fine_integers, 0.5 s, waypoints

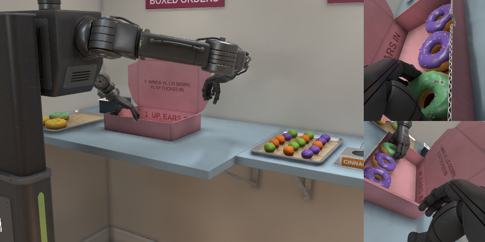R 566 -251 1004, 6 16 -98, 31 93 17, 34, tips 13 16 104, 18 63 106, 3 63 105, -11 63 102, -23 65 92. L 500 115 880, 0 0 -100, -59 81 0, 69, tips 13 2 104, 18 -80 105, 4 -79 105, -10 -75 102, -23 -75 92. Base. Camera -760 -1003 1262, 81 54 -22, 55 -83 0
56577,-25142,100429,4956,30588,2688,3431,1281,1579,10412,1789,6266,10572,304,6275,10542,-1057,6321,10205,-2320,6509,9180,49974,11519,88049,9756,-29850,28,6914,1276,213,10411,1770,-7976,10539,362,-7947,10489,-1019,-7500,10206,-2280,-7543,9156,0,0,0

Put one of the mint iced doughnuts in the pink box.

56579,-25155,100427,4957,30594,2685,3426,1257,1511,10437,1715,6327,10573,301,6281,10539,-1039,6266,10200,-2312,6515,9177,50001,11485,86680,9765,-29870,41,5422,1263,-348,10478,1770,-7689,10585,367,-7833,10487,-1014,-7337,10209,-2294,-7600,9163,-12,-4,0
